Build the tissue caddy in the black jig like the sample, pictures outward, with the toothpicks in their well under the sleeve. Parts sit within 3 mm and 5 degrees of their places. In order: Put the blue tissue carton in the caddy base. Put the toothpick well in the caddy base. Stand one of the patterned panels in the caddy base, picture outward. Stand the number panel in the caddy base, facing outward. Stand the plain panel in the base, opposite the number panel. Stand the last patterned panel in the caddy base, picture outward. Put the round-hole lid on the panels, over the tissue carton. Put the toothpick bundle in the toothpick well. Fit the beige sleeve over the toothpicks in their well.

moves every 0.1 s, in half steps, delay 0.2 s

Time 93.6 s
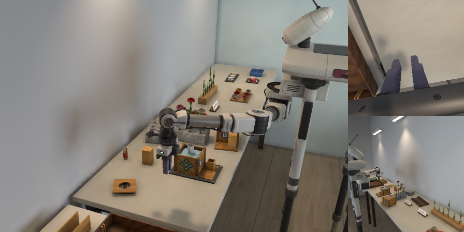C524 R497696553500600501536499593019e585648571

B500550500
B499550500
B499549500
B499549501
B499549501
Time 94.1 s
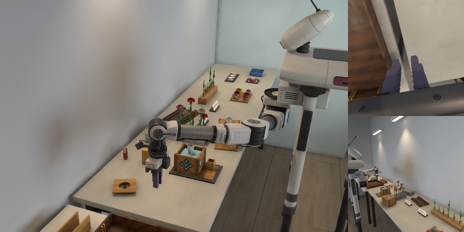C524 R488696530500600501536499593019e576648547

B499548500
B499547500
B499546500
B499545501
B500544500
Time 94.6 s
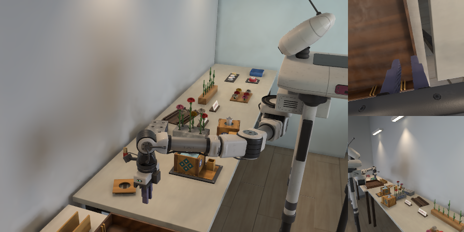C524 R480696506500600501536499593019e568648524

B500542500
B500540500
B499538501
B499537501
B499535500
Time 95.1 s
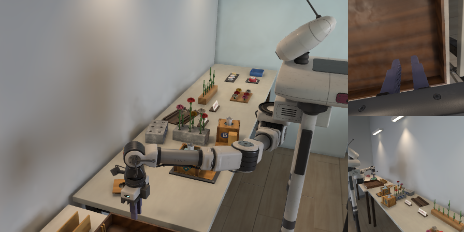C524 R473696486500600501536499593019e561648503

B500533500
B500530500
B500527500
B499524500
B499522500
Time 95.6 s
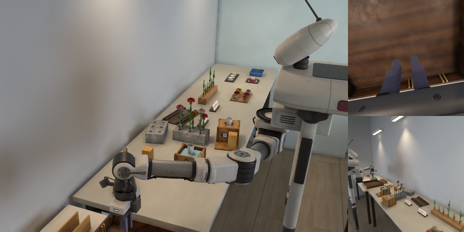C524 R467696469500600501536499593019e555648487

B499520500
B500517500
B500514500
B500511500
B500508500
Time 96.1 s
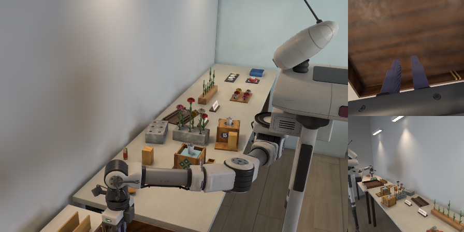C524 R464696459500600501536499593019e552648477

hold
B500502500
hold
hold
R500500502500500500540
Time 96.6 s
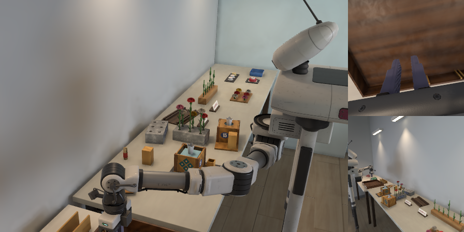C524 R463696456500600501536499593019e551648474

R498502522500498500540
R494502546500496500540
R488506576500492500540
R486506598500490500540
R483508616500488500540
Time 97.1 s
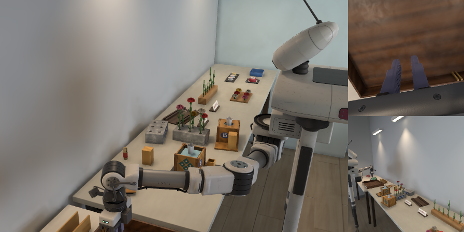C524 R462697460500600501535499594019e551648473

R483508624500488500540
R481510626500486500540
R481510626502486500540
R481508626502486500540
R483508626500488500532
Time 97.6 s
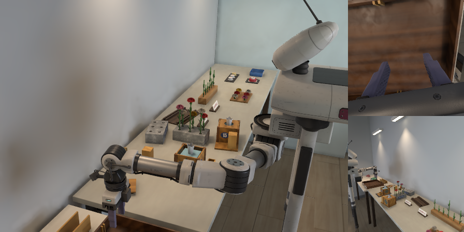C524 R458699488500600500525500597064e548648475

R483508626500488500500
R483508626500488500500
R481508626500486500500
R481510626500486500500
R481510626502488500500
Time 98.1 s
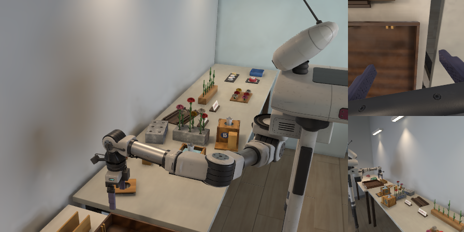C524 R454701519500600500513500599110e537647483

R483508626502488500500
R483508626500488500500
R483510626500486500500
R483512626500486500500
R483520620500488500500
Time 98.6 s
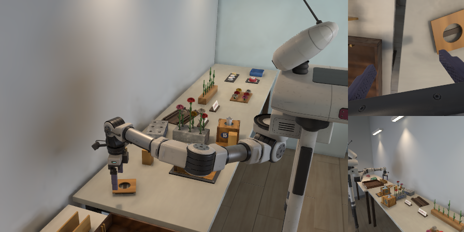C524 R449703551500600500502500600110e523647498

R486542598500490502500
R490562570500492502500
R494562538
R498546516
R500526502
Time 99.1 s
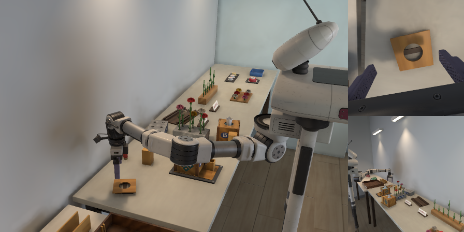C524 R446711577500600499492501600110e512651516

R500510500
hold
hold
R512516500
R526534502502502500500e506520480
R530550502e508530476
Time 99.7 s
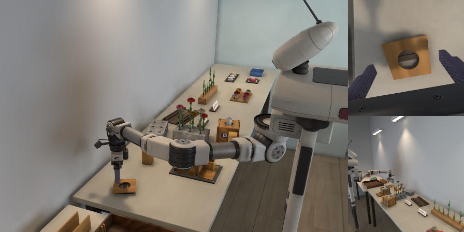C524 R445718579500600500492500600110e511654518

R526552502
R516550500
R508540500
R500524500
hold
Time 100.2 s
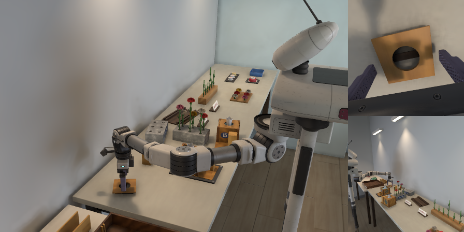C524 R451728580500600500493499600110e512660514

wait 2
R500500500500500500460
R500500500500500500460
R500500500500500500460
hold
R500500500500500500460
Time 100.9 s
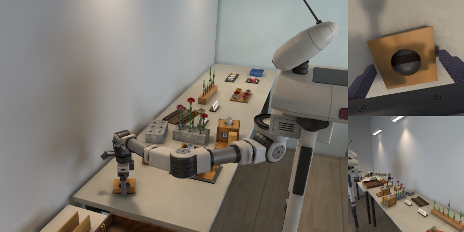C524 R451732580500600501492499600110e512661514

R500500500500500500490
R500500500500500500490
R500500500500500500490
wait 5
R502478500
R506456502500502500500
R526434510500506500500
R552426522500510500500
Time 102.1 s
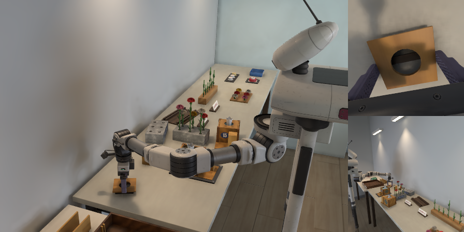C524 R451729580500600501493499600099e512661514

R580432536500514500500
R598444544500518500500
R606454546500520498500
R608454546500520498500
R608454546500520498500
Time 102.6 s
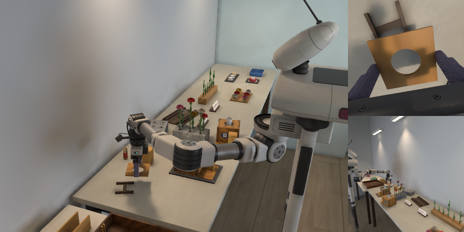C524 R468713587499600501504499600099e515651510

R610454548500520500500
R610454548500520500500e498476516
R608454548500520500500
R608454548500520498500
R606458548500520498500
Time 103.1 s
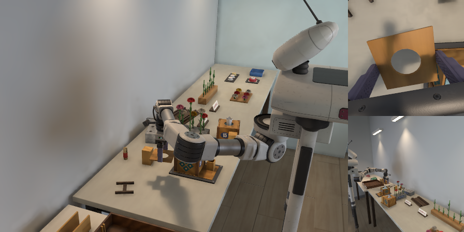C524 R495702599499600500521500598099e516643510

R600470544500518498500
R586488538500516500500
R556512524500510500500
R526528512
R506524502
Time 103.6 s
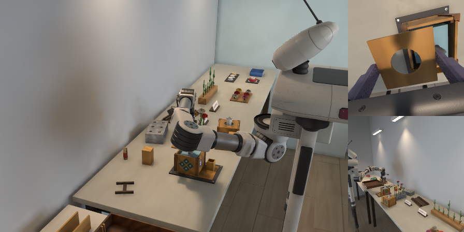C524 R519695610498600500536500593099e514637518

hold
hold
hold
hold
R504500518500502502500
R512500536498502504500
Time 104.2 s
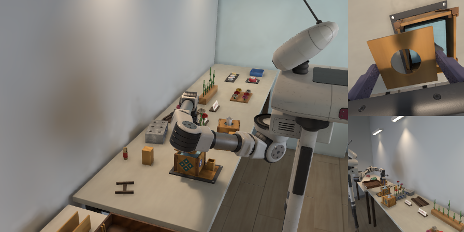C524 R521698610499600500536500593099e513638520

R518500552496500506500
R518504556496500506500
R514520542
R506536522500500502500
R502540506
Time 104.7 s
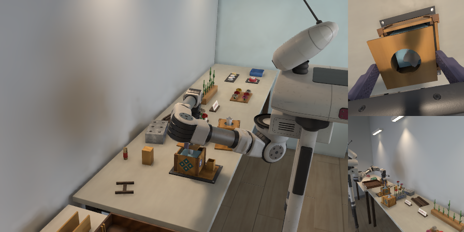C524 R524699620495600498537504593099e511635531

R500534500
R500520500
hold
hold
R500500500
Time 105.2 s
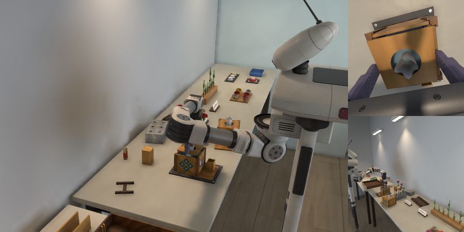C524 R525707622495600498537504593099e509638535

hold
R500502500
R500506500
R500510500
R500512500
R502508500
R506504502
R506502502502500500500
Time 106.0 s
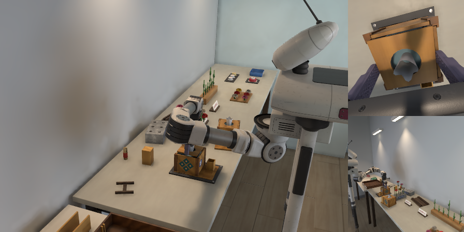C524 R525708622495600498537504593099e509639535

R504506502504500496500
R502508500504500492500
R500508498
R500506498500502496500
hold
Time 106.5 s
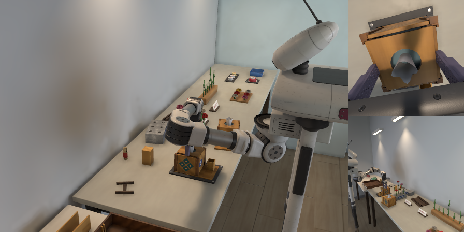C524 R525710622497600500536501593099e509640534

hold
R500500500500500500500
hold
hold
hold
R500500500500500500511
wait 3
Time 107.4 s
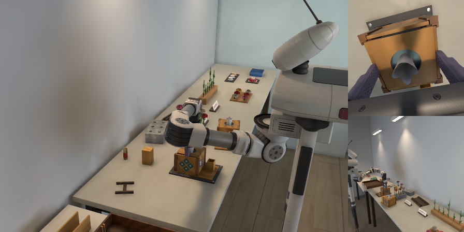C524 R525710622498600501537500593099e509641533

hold
hold
R488500504
R478500508
R470500510
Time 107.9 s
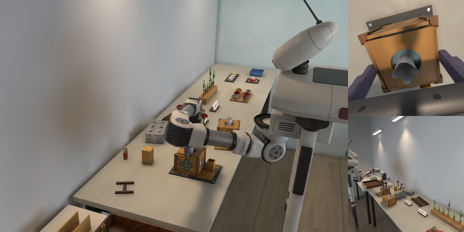C524 R525710622498600501537500593110e509641533

R470500512
R476502508
R486502502
R492502498
R494502496
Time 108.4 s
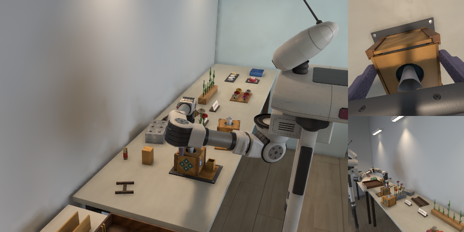C524 R519710624498600501537500593110e508642535

R496502494
hold
R500502496
R498502496
hold
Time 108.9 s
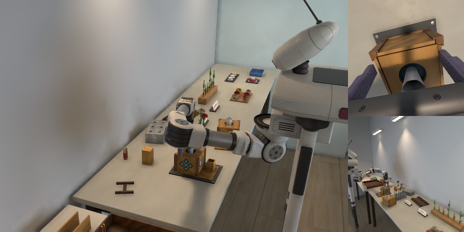C524 R518710624498600501537500593110e508642533

R498500498498500500500
hold
hold
hold
R500502500
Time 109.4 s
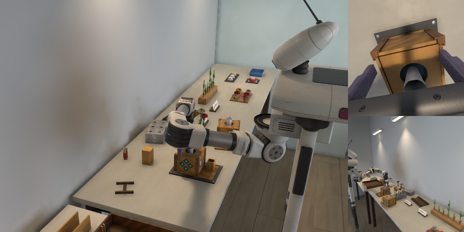C524 R518710623498600501537500593110e508642533

R500490500500502500500
R496468500500506500500
R484454504500520502460
R466458510498542504460
R450476516498562504460
R440494518498570504500
R438506518498572506500
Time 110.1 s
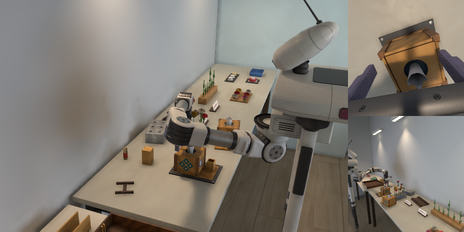C524 R514703624497600501550501587110e509640533

R440508518496574508469
R440508518496574508500
R440508518496574506500
R440510518494574506500
R440508518494574508500
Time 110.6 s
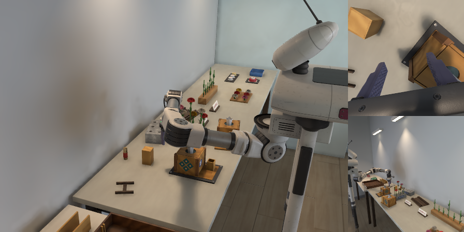C524 R499703628493600501591506541070e507644537

R440508518494574508500
R440508518494574508500
R440510518492574506500
R440508518490574508500
R440508518490574508500
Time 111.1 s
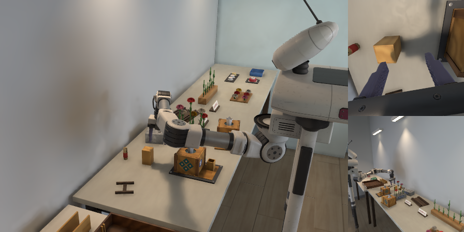C524 R484705633489599502597511478065e506647543

R440508518490574508500
R440508518490574506500
R440508518488574508500
R440508518488572508500
R440508518488572508500
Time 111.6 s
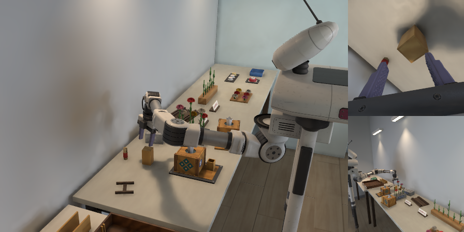C524 R469707637485599502564511424065e505649550

R442508516488570508500
R446506516488566508500
R454504514488556506500
R468504510492540504500
R482504506496524504500
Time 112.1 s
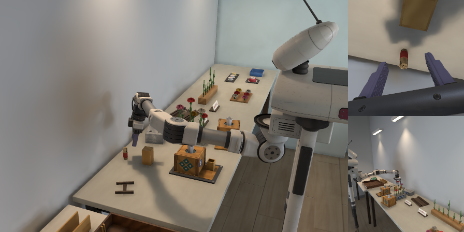C524 R454709641480598503508504400065e505651558

R492502500498510502500
R498500500
hold
hold
R488514502500500500477
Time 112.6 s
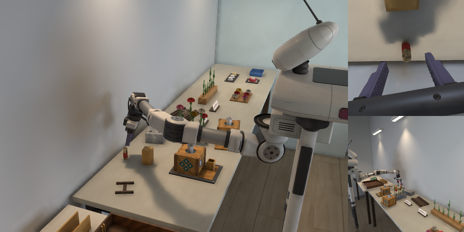C524 R449710643479598503487500401065e505652562

R478530504
R476546504
R480546504
R486542502
R490536500
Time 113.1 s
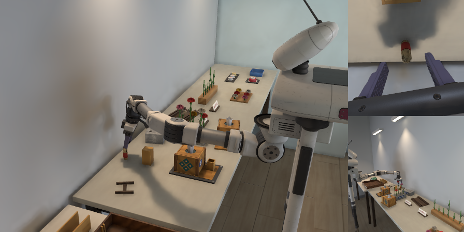C524 R446715644479598503487500401063e506655565

R496522500
R498510500
hold
hold
hold
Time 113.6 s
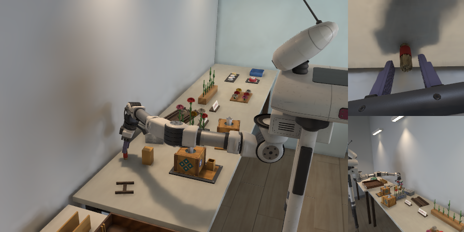C524 R444723644479598503487500401042e506659566

R500498500500500500497
R500498500500500500497
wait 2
R500500500500500500497
R500500500500500500497
hold
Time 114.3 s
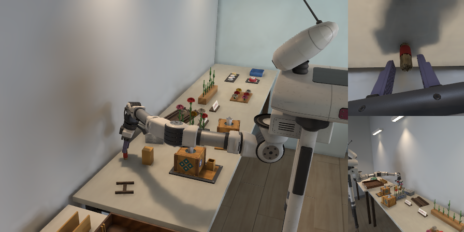C524 R444722644479598503487500401039e506659566

R500500500500500500497
hold
R500500500500500500497
hold
R500500500500500500497
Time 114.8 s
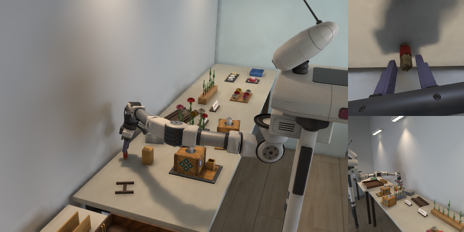C524 R444722644479598503487500401033e506659566

hold
R500500500500500500497
hold
R500500500500500500497
hold
